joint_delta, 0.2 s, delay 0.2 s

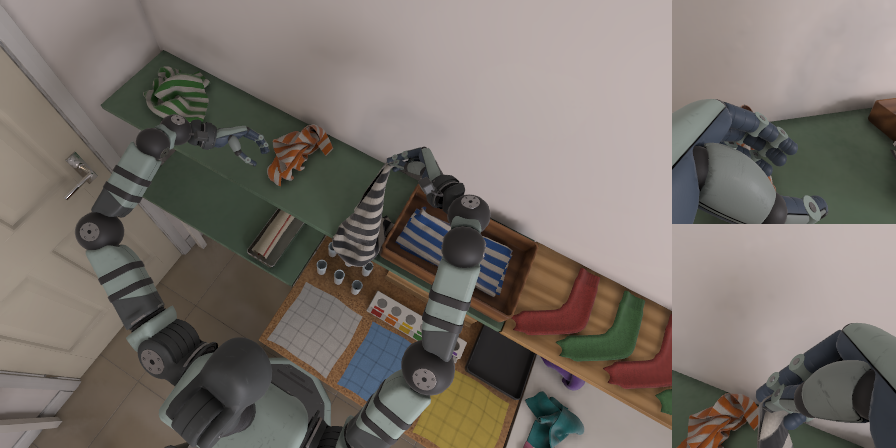R joints 133 14 86 36 51 -45 -20, 603 -17 779, -10 85 -52, 98 16 9, 0, tips 10 40 104, 18 39 104, 3 44 108, -11 38 102. L joints 137 62 60 73 41 -51 -27, 558 308 604, -5 -85 -52, -100 6 1, 37, tips 13 -15 105, 17 -64 106, 4 -65 105, -11 -65 102. Torso joints 837. Base. Camera 140 -111 1431, 39 17 -91, 51 -86 6

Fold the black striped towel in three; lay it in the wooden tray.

R470527528548520518514500t508531483i497482490m502486492 L469480483446473462475501t500500500i500500500m500500500r500500500 B500500500
